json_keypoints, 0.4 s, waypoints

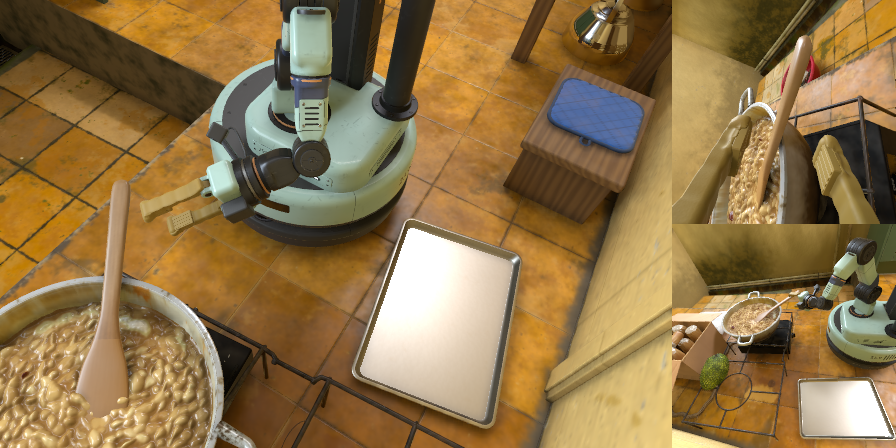R 402 -8 324, 68 -64 -36, -39 9 -91, 55. Camera 659 366 924, -52 -23 -82, -50 86 8
{"arm": {"points": [319.9, 69.0, 367.0, 416.2, -11.3, 358.3, 386.8, -4.5, 290.0]}}

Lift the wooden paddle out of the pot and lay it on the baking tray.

{"arm": {"points": [330.9, 43.4, 335.2, 433.0, -29.2, 345.1, 409.0, -34.0, 274.5]}}
